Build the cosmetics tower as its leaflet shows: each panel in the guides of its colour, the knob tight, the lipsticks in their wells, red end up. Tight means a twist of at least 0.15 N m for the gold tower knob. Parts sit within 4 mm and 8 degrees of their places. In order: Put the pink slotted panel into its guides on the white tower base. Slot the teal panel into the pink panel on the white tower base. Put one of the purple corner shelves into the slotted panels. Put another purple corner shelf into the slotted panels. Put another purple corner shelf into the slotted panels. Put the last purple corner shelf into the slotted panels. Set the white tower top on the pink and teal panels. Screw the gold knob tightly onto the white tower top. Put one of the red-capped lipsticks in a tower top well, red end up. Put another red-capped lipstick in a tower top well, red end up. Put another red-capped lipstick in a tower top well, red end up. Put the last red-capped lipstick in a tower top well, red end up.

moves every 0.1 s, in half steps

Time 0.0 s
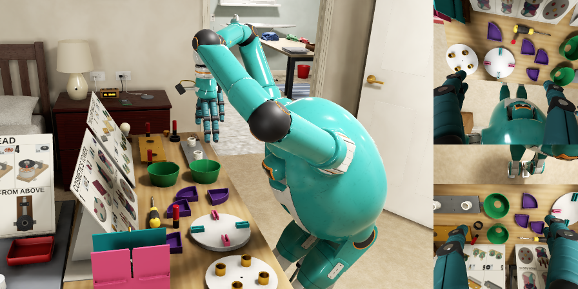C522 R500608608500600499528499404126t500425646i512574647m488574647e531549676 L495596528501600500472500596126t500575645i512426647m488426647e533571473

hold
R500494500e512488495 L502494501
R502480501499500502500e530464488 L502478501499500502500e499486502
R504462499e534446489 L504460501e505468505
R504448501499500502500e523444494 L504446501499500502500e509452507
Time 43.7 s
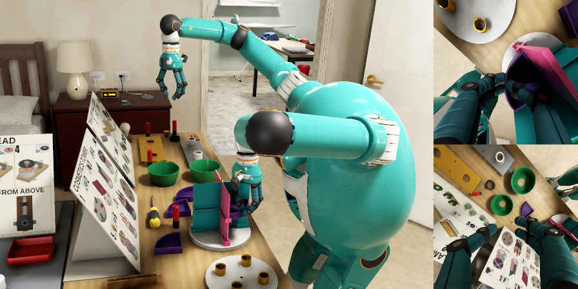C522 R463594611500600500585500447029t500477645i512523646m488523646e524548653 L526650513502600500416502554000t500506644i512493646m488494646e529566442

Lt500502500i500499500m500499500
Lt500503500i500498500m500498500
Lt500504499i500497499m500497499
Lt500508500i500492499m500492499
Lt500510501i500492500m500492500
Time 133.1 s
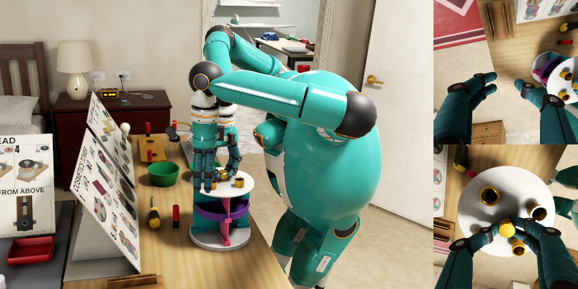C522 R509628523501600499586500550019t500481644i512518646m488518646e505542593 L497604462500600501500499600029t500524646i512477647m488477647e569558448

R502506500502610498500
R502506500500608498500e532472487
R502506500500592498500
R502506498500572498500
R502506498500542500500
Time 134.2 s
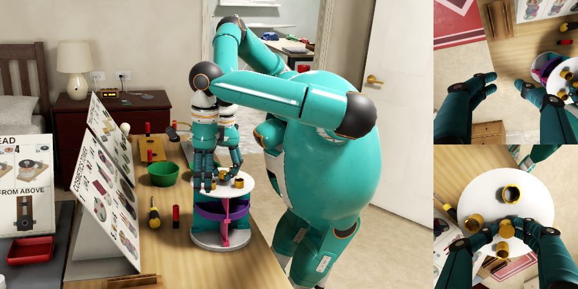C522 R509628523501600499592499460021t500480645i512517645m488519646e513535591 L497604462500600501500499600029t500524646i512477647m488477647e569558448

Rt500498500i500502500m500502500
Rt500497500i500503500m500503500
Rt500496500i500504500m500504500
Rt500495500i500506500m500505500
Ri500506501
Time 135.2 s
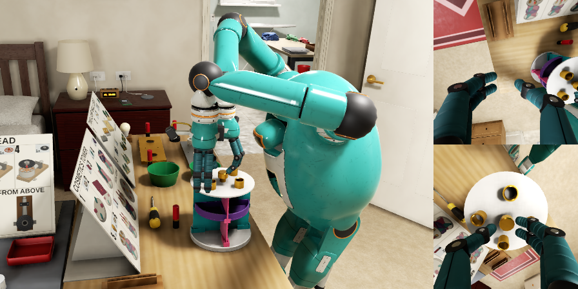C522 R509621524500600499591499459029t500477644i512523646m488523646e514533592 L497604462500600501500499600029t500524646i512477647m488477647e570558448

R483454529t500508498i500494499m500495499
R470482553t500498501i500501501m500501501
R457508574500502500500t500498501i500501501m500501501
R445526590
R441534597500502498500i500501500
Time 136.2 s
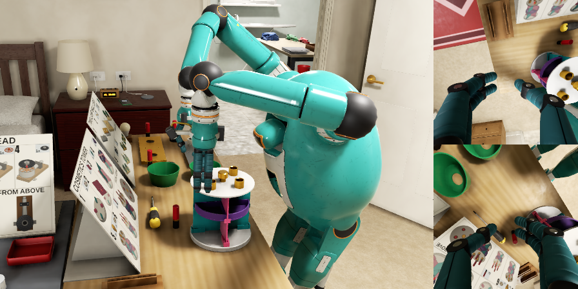C522 R481629569501600499590499457030t500476646i512523647m488523647e500529628 L497604462500600501500499600029t500524646i512477647m488477647e570558448

R441532599502502500500
R443532600e480526580
R443534600500502500500e476540587
R441534599500502500500e479548594
R441532599e484554591
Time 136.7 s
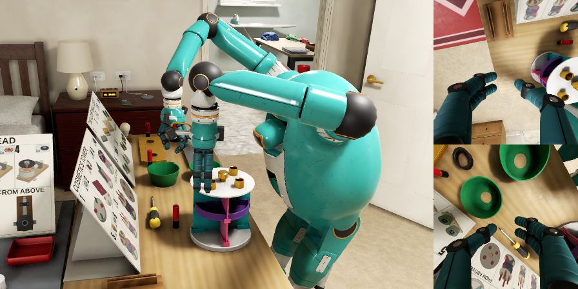C522 R465639596501600499589499455030t500476646i512523647m488523647e494538651 L497605462500600501500499600029t500524646i512477647m488477647e570558448

R441534599502504502500e491556584 Le502498500
R441530597
R441530597
R443540600502502498500e500552555
R441534597
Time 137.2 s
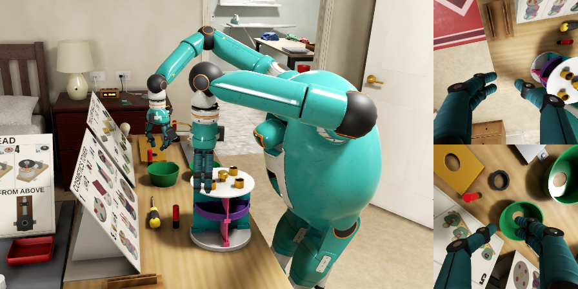C522 R449648623501600500588499453030t500476646i512523647m488523647e493552670 L497605462500600501500499600029t500524646i512477647m488477647e570558448

R444530594500502502500
R450528585500502502500
R463520563
R477512540
R488506518
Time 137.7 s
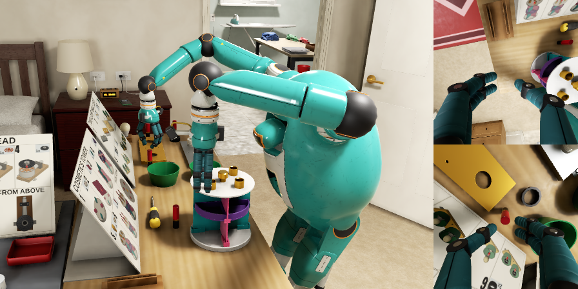C522 R438653641500600500588500452030t500476646i512523647m488523647e494559677 L497604462500600501501499600029t500524646i512477647m488477647e570558448

R497502503
hold
hold
R500510500
R500520500
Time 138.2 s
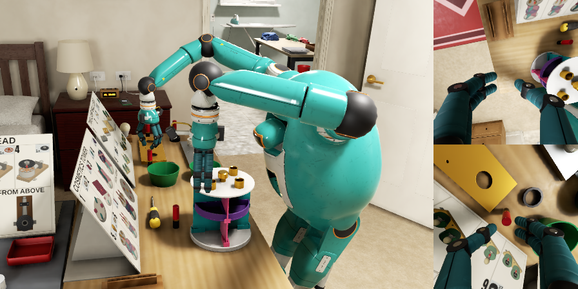C522 R438655641500600500588500452030t500476646i512523647m488523647e494560677 L497604462500600501500499600029t500524646i512477647m488477647e570558448

R500534500502502500500
R500542502
R500538502
R500526502t500504500i500496500m500495500
R500512500t500505500i500495500m500494500
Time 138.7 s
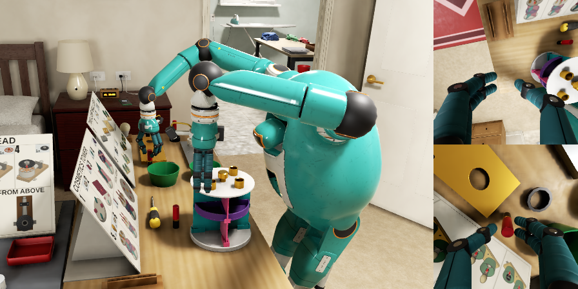C522 R438664641500600501588500452026t500478646i512522647m488521647e491564675 L497604462500600501501499600029t500524646i512477647m488477647e570558448

Rt500505500i500495500m500494500
Rt500505500i500495500m500494500
R500500500t500505500i500495500m500494500
Rt500505500i500495500m500494500
Rt500505500i500495500m500494500
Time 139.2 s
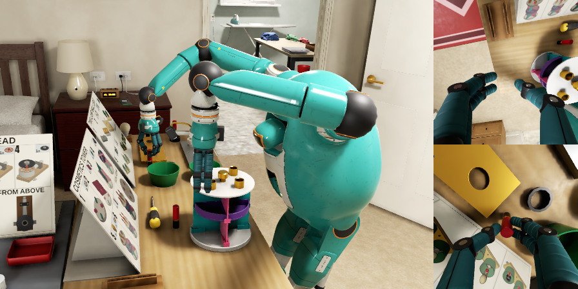C522 R438664641500600501588501452013t500484646i512515647m488514648e491564675 L497604462500600501500499600029t500524646i512477647m488477647e570558448

Rt500500499i500495500m500499499
Rt500506497i500496498m500494497
Rt500518492i500488495m500485494
Rt500527486i500482491m500479490
Rt500521490i500486494m500483493
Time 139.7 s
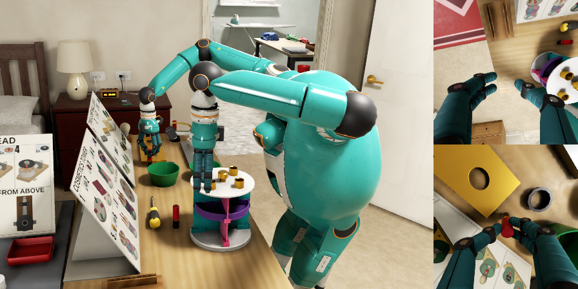C522 R438664641500600501588501452008t500487645i512513646m488512647e491564675 L497604462500600501500499600029t500524646i512477647m488477647e570558448

R500498500i500485493
R500486500
R500470498
R503448495
R507434487500498498500e514466503
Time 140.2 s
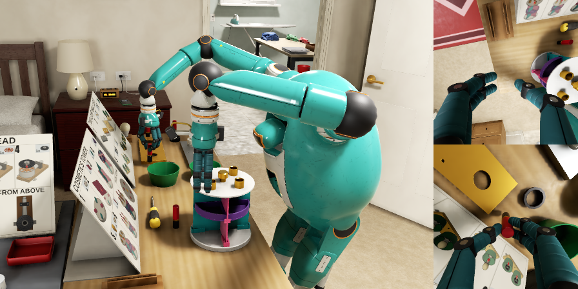C522 R438655640500600501588501452008t500487645i512513646m488512647e493561677 L497604462500600501501499600029t500524646i512477647m488477647e570558448

R516434467500494498500e510464494
R529448443500492498500e507468489
R540454421500490498500e501464476
R550460407500488498500
R553460401500486498500
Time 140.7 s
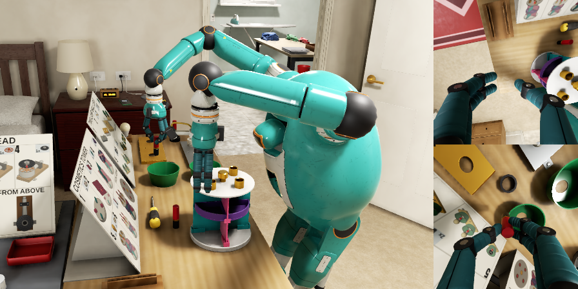C522 R449641621501600501592500460008t500487645i512513646m488512647e494552672 L497604462500600501500499600029t500524646i512477647m488477647e570558448

R553460401498486498500
R551460401498486498500
R551460401498486498500
R551460401498486498500e494468435
R552460399500486498500e495470431
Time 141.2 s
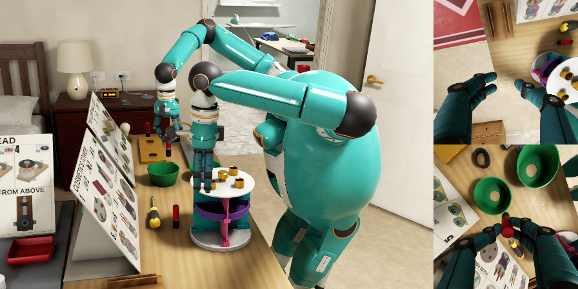C522 R463630594502600501596498473008t500487645i512513646m488512647e493544658 L497604462500600500501500600029t500524646i512477647m488477647e570558448

R553460401500486498500e495478431
R553462403498488498500e498480434
R551456401498486500500e504476427
R551460401498486498500e505482423
R552460399498486498500
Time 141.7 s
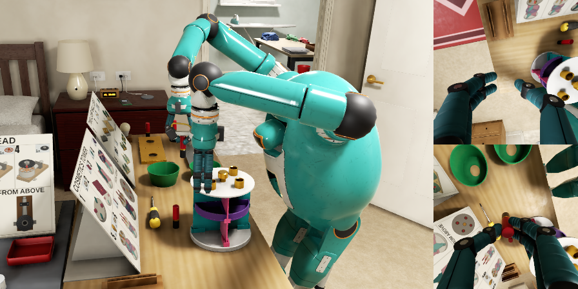C522 R478619567504600501599497485008t500487645i512513646m488512647e493538638 L497604462500600500500500600029t500524646i512477647m488477647e569558448

R551458401498486498500
R553462403498488498500
R551460403498488500500
R551460403498486500500
R547464408498486498500
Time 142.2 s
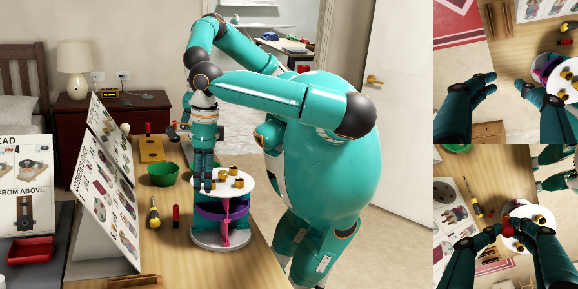C522 R492608540505600501600495498008t500487645i512513646m488512647e498536615 L497604462500600500500500600029t500524646i512477647m488477647e569558448

R537478428498490498500
R525492452498494500500
R512510476t500520490i500483492m500482492
R504522493
R500518500
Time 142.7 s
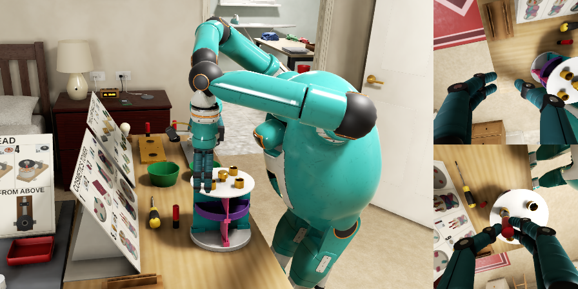C522 R497609531505600500600495502008t500487645i512513646m488512647e501538605 L497604462500600501501499600029t500524646i512477647m488477647e569558448

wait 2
R500500500
hold
R500504500
R498510500
R498514500502500502500
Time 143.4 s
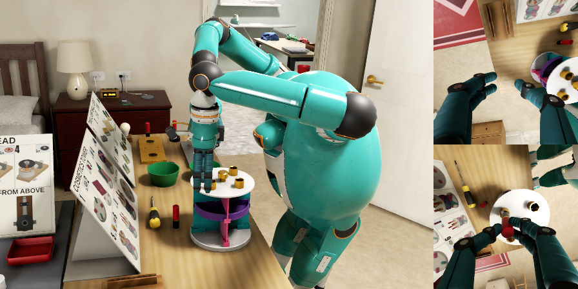C522 R497611531505600500600495502008t500487645i512513646m488512647e501538605 L497604462500600501500499600029t500524646i512477647m488477647e569558448

R500514500
R500516500
R500520500
R500524500
R500524500
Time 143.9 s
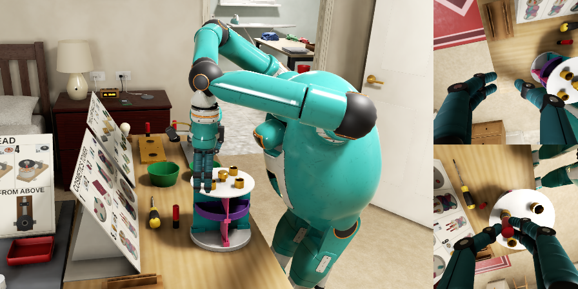C522 R497616531504600501600496502008t500487645i512513646m488512647e500540604 L497604462500600501500499600029t500524646i512477647m488477647e569558448

R500518500e500502498
R500512502e502498498
hold
R500504500
Rt500521489i500482491m500481491
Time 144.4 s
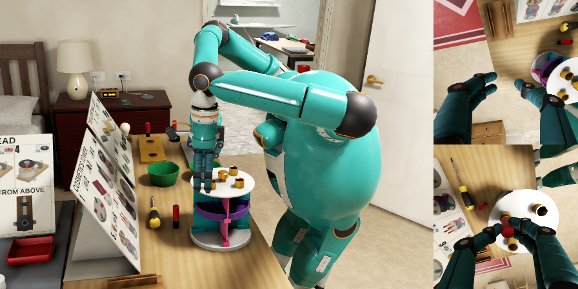C522 R497619531504600500600496502008t500487645i512513646m488512647e500540603 L497605462500600501501499600029t500524646i512477647m488477647e569558448

Rt500522489i500481491m500480491
Rt500518491i500485493m500484493
Rt500506498i500495498m500494498
Rt500499500i500501500m500501500
Rt500498500i500502500m500502500
Rt500497500i500503500m500503500
Rt500496500i500504500m500504500
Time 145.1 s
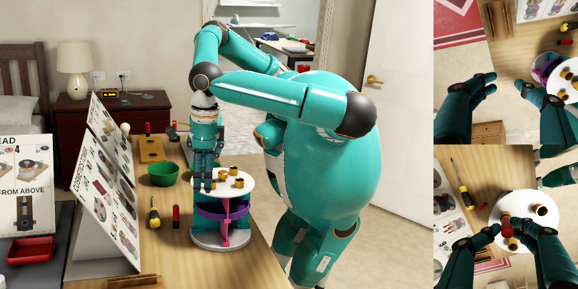C522 R497619531504600501600496502015t500483645i512516646m488515647e500540603 L497604462500600501500499600029t500524646i512477647m488477647e569558448

Rt500491500i500509500m500510500
Rt500493500i500507500
Rt500496500m500506499
hold
R500496500
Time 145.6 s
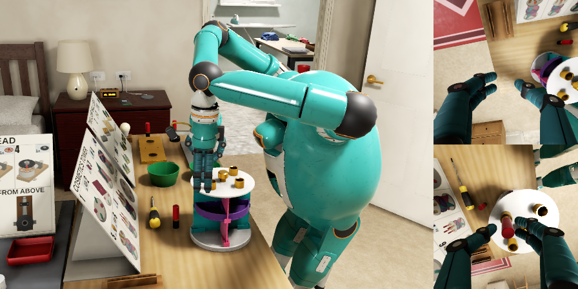C522 R497619531504600501600496502030t500476645i512523646m488523646e500540603 L497604462500600501500499600029t500524646i512477647m488477647e570558448

R500484500
R500470500
R499454504
R499446514
R493466541
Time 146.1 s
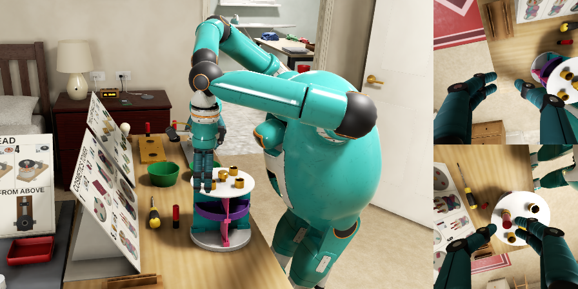C522 R497608533504600500600496502030t500476645i512523646m488524646e501537606 L497604462500600501500499600029t500524646i512477647m488477647e570558448

R487494569
R478514596500500500500
R477524612
R477528618
R478528618e495498603
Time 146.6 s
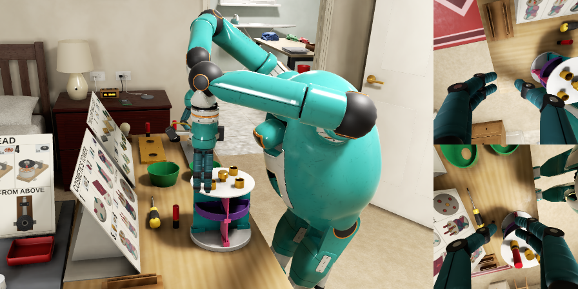C522 R491613561504600500600496502030t500476645i512523646m488524646e496534630 L497604462500600501501499600029t500524646i512477647m488477647e570558448

R478528616502500502500
R478526616
R476528617
R476528617
R476526616
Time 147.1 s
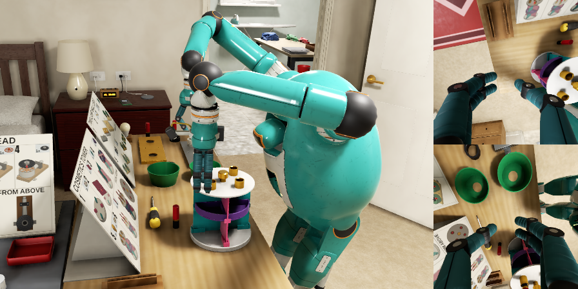C522 R484621593503600500600497502030t500476645i512523646m488524646e498537660 L497604462500600501500499600029t500524646i512477647m488477647e570558448

R478526616e531526599
R478526616e538528595
R477528618e543534592
R477528618502500502500e550536587
R476526616
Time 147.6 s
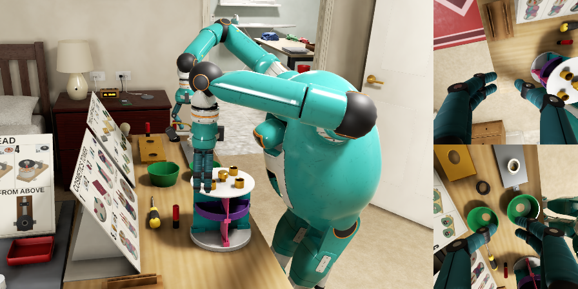C522 R477628626502600500600498502030t500476645i512523646m488524646e508546687 L497604462500600501500499600029t500524646i512477647m488477647e570558448

R476526616
R476526618
R477528618
R478528616
R478528616500500502500
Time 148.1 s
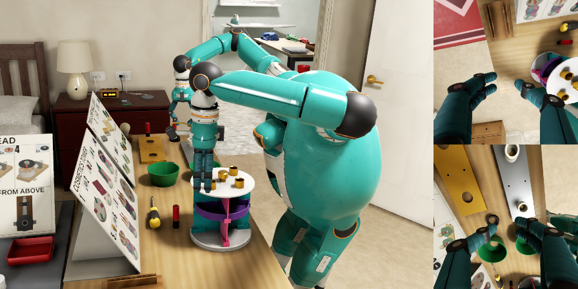C522 R470635658502600500600498502030t500476645i512523646m488524646e523557704 L497604462500600501500499600029t500524646i512477647m488477647e570558448

R476526616
R476526616
R476526618
R477526618
R478526616502500502500
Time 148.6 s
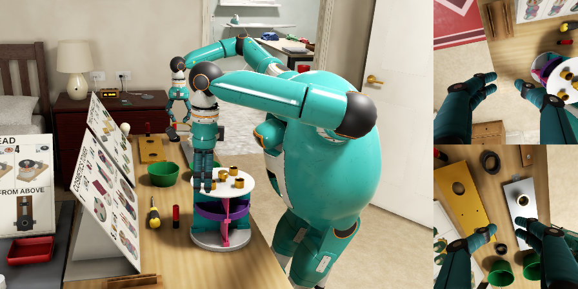C522 R464643690502600500600498502030t500476645i512523646m488524646e532563710 L497604462500600501500499600029t500524646i512477647m488477647e570558448

R476526616
R476526616
R476528616502500502500
R476528616
R477524612
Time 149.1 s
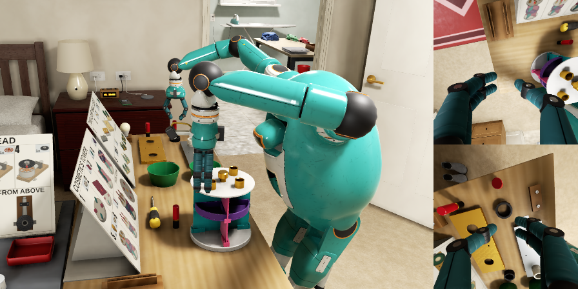C522 R457650722501600500600499502030t500476645i512523646m488524646e527565708 L497604462500600501500499600029t500524646i512477647m488477647e570558448

R479522604500500502500
R482518578
R489510549502500502500
R495504521
R499500506
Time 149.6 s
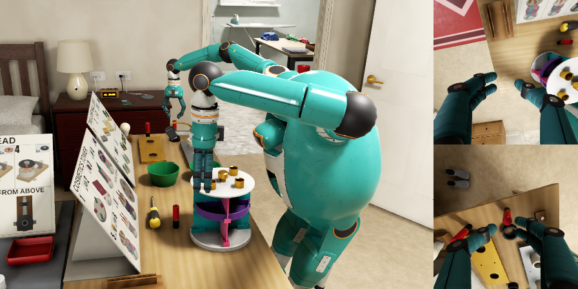C522 R454653737500600500600500502030t500476645i512523646m488524646e517570704 L497604462500600501501499600029t500524646i512477647m488477647e570558448

hold
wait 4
R502500502
hold
hold
hold
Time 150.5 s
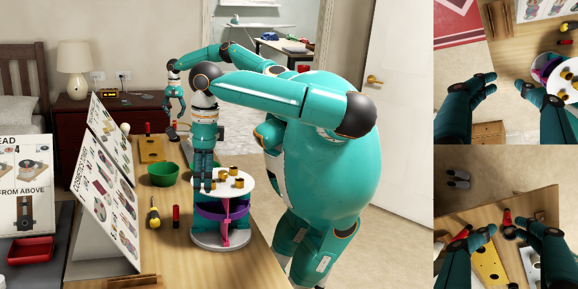C522 R454653737500600500600500502030t500476645i512523646m488524646e517570705 L497604462500600501500499600029t500524646i512477647m488477647e570558448

R500510500
R500520500
R498534500502500498500
R498542500
R498536500502502498500
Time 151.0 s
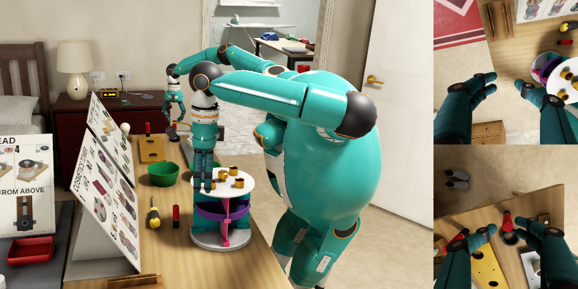C522 R454660737501600501600499502030t500476645i512523646m488524646e515573704 L497604462500600501500499600029t500524646i512477647m488477647e570558448

R500524500t500503500i500496500m500497500
R500512500t500504500
Rt500504500i500496500m500496500
Rt500504500i500496500m500496500
Rt500504500i500496500
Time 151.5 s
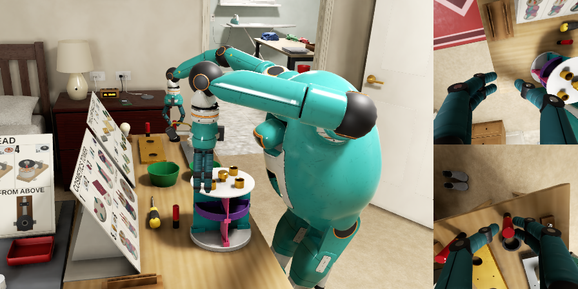C522 R454663737501600502600499501021t500481645i512519646m488520646e514575703 L497604462500600501501499600029t500524646i512477647m488477647e570558448

Rt500504500i500496500m500496500
Rt500504500i500495500
Rt500504500i500496500m500496500
Rt500504500i500495500
Rt500499500i500501500m500499500
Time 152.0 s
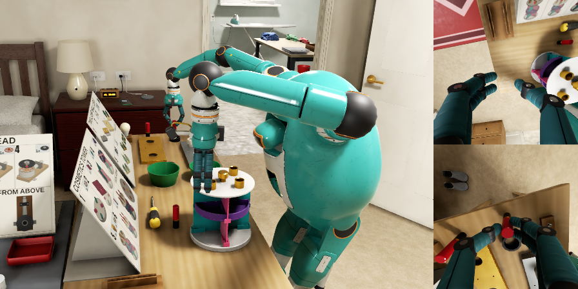C522 R454663737501600502600499501012t500485646i512514647m488516646e514575703 L497604462500600501500499600029t500524646i512477647m488477647e570558448

Rt500510496i500492497m500493498
Rt500520490i500484493m500485494
R500498500t500528484i500478489m500479490
R500484500t500526485
R500466500i500478489m500479490
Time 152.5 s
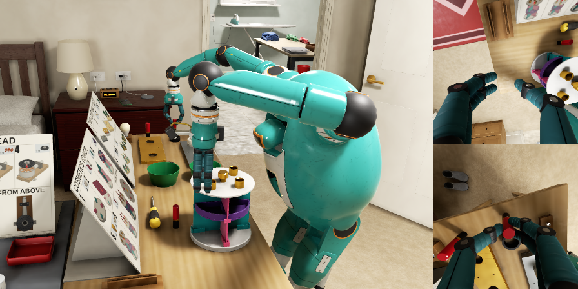C522 R454661737501600502600499501008t500488644i512512646m488514646e514574703 L497604462500600501500499600029t500524646i512477647m488477647e570558448

R500440498i500478490
R504422491500498498500
R511428470t500525486
R517448442498498498500
R526464412498496498500
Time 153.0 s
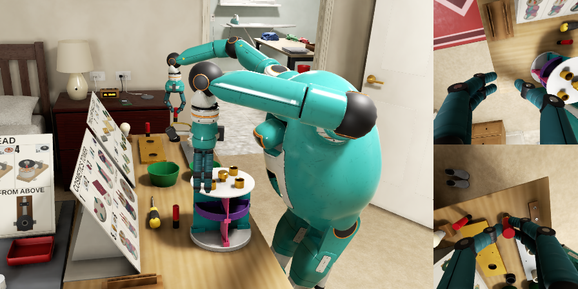C522 R457644728502600502600498503008t500488644i512512646m488514646e524566707 L497604462500600501500499600029t500524646i512477647m488477647e570558448

R533474391
R535476383500496500500
R535476381
R534476378498496498500
R534478378498496498500
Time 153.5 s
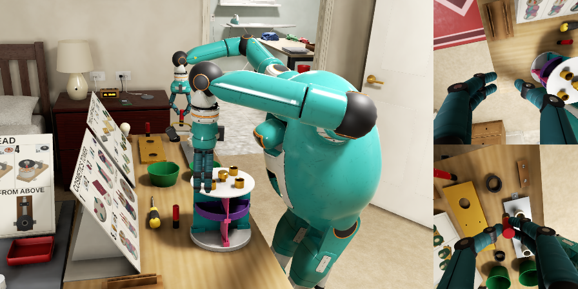C522 R466637696501600502600498506007t500488644i512512646m488514646e537563712 L497604462500600501500499600029t500524646i512477647m488477647e569558448

R536478379498496498500
R536478379498496498500
R534478378498494498500
R534478378
R535478381498496498500
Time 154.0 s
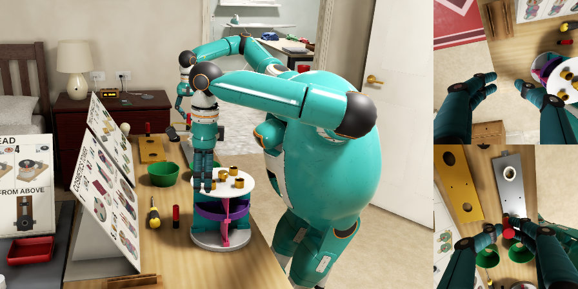C522 R476631663502600502599498510007t500488644i512512646m488514646e533562710 L497604462500600500500500600029t500524646i512477647m488477647e569558448

R536478379498496498500e449476470
R533478380498496498500e439470462
R533474380498496498500e435466453
R535478381498496498500e429466441
R534476378498496498500e428462430
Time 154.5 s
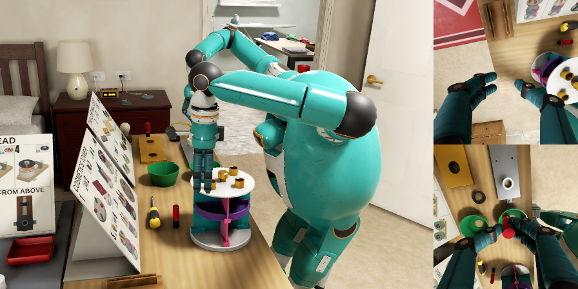C522 R486625630503600502599497514007t500488644i512512646m488514646e516554698 L497604462500600500500500600029t500524646i512477647m488477647e569558448

R534478378498496498500e428460418
R533478380498496500500e436458410
R533476380498496500500
R533476380498496500500
R533476380498496498500
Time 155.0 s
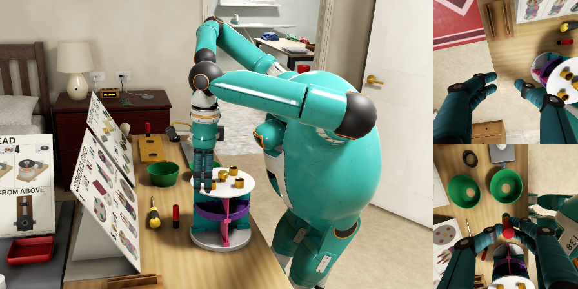C522 R496618597503600502598496518007t500488644i512512646m488514646e499543672 L497604462500600500500500600029t500524646i512477647m488477647e569558448

R535476381498496498500e469466382
R535476381498496500500
R533476380498496500500
R533478380498496498500
R533476380498496500500t500524487i500478489m500478490
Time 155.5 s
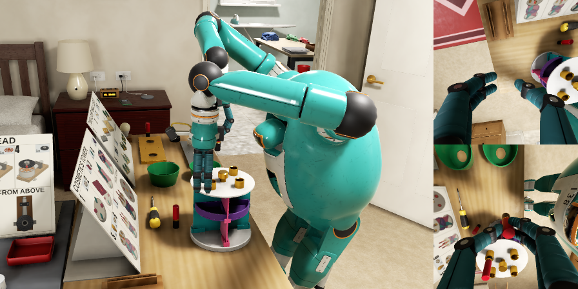C522 R506612564504600502598495522007t500488644i512512646m488514646e494536639 L497605462500600500500500600029t500524646i512477647m488477647e569558448

R536476379498496500500
R535476381498496500500e522496384
R535476381498494500500e534496387
R535476381
R532476384498496500500
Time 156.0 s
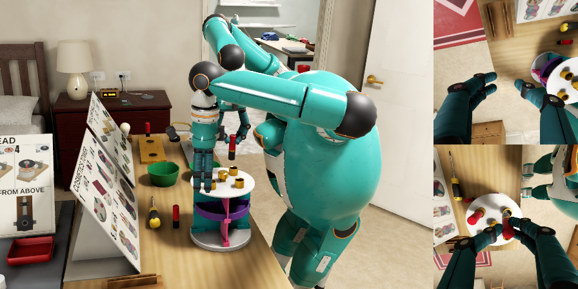C522 R516605531505600502597495525007t500488644i512512646m488514646e502535607 L497604462500600500501500600029t500524646i512477647m488477647e570558448

R530482392498496500500
R523496417
R516512446498498500500
R506526475
R500532492
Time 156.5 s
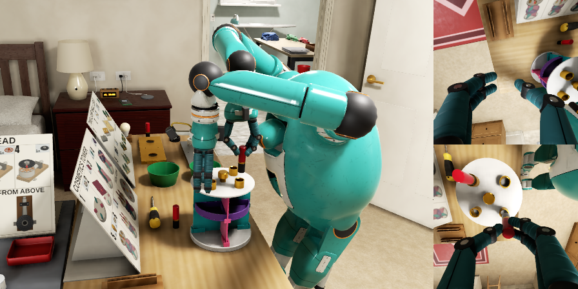C522 R521608515505600502596495528007t500488644i512512646m488514646e510541588 L497604462500600500501500600029t500524646i512477647m488477647e570558448

R498522500
hold
hold
hold
R498504502
R496508501
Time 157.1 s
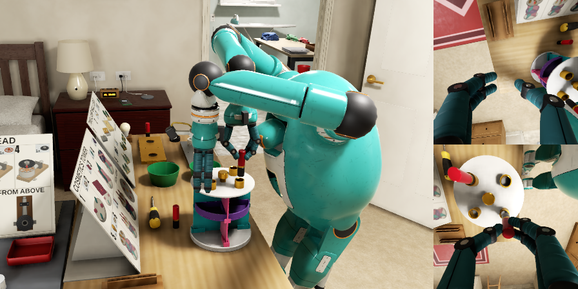C522 R520610515505600501596495528007t500488644i512512646m488514646e509542588 L497604462500600501500499600029t500524646i512477647m488477647e570558448

R496510499502500500500
R498512500
R500518500
R500522500
R500524500
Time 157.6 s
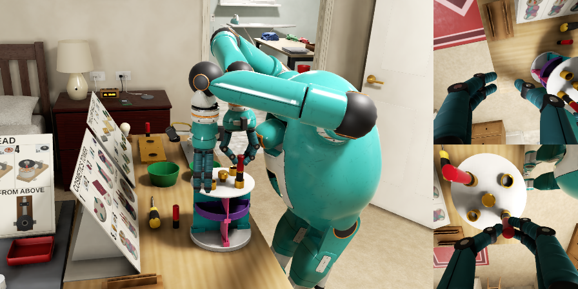C522 R520614515505600502596495528007t500488644i512512646m488514646e509544587 L497604462500600501500499600029t500524646i512477647m488477647e570558448

R500524500
R500518500
R500512500
hold
hold
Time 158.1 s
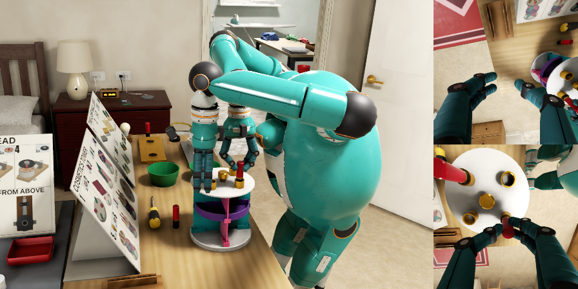C522 R520618515505600502596495528007t500488644i512512646m488514646e508546587 L497604462500600501500499600029t500524646i512477647m488477647e570558448

hold
Rt500512494i500488495m500488495
Rt500499500i500499500m500499500
Rt500499500i500501500m500501500
Rt500498500i500503500m500503500
Rt500498500i500504500m500504500
Rt500493500i500509500m500508500
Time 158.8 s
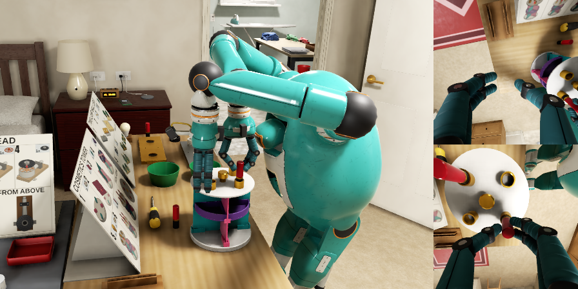C522 R520618515505600502596495528014t500485644i512515646m488517646e508546587 L497604462500600501500499600029t500524646i512477647m488477647e570558448

Rt500491500i500509500m500509500
Rt500493501i500506500m500505501
Rm500501501
hold
R500492500m500499500
